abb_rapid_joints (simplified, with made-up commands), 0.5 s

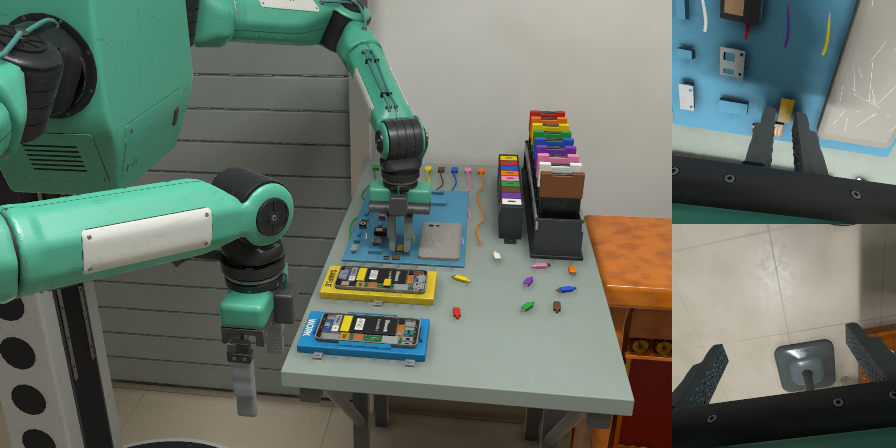R joints 63 79 -79 132 -104 82 -127, 395 -360 149, 0 0 -100, 0 100 0, 110. L joints 76 50 -107 111 71 -68 -23, 490 243 27, 0 0 -100, 100 1 0, 17. Torso joints 693. Base. Camera 626 -1062 666, -18 89 -41, 98 18 -3
T_ROB_R: MoveAbsJ [63.3,79.3,-78.7,131.7,-103.6,82.1,-127.2], v10, fine, tool0;
T_ROB_R: g_MoveTo 110.0;
T_ROB_L: MoveAbsJ [76.3,50.3,-107.3,111.0,70.6,-67.9,-23.4], v10, fine, tool0;
T_ROB_L: g_MoveTo 16.8;
Set_torso [692.6];
Set_base [0.0,0.0,0.0];

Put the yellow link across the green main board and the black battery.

T_ROB_L: MoveAbsJ [76.0,50.1,-107.3,110.8,70.4,-67.8,-23.4], v10, fine, tool0;
T_ROB_L: g_MoveTo 13.8;
